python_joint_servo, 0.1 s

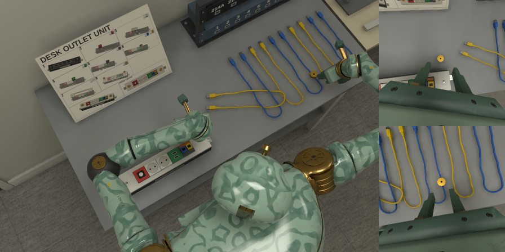R joints 64 103 -84 98 -94 45 -20, 374 -609 86, 38 0 -92, 0 -100 1, 36. L joints 88 6 -89 107 -161 109 47, 446 -70 147, 41 -13 -91, -31 -95 0, 52. Torso joints 288. Base. Camera 34 164 1430, 29 -16 -94, -50 -86 -1
right.servo_j([1.122, 1.804, -1.459, 1.710, -1.646, 0.793, -0.350])
right.gripper.move(0.036)
left.servo_j([1.541, 0.106, -1.558, 1.866, -2.803, 1.898, 0.823])
left.gripper.move(0.052)
torso.move(0.288)
base.move(0.000, 0.000, 0.000)

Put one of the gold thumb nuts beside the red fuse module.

right.servo_j([1.121, 1.803, -1.460, 1.710, -1.645, 0.792, -0.350])
left.servo_j([1.545, 0.031, -1.658, 1.786, -2.784, 1.873, 1.031])
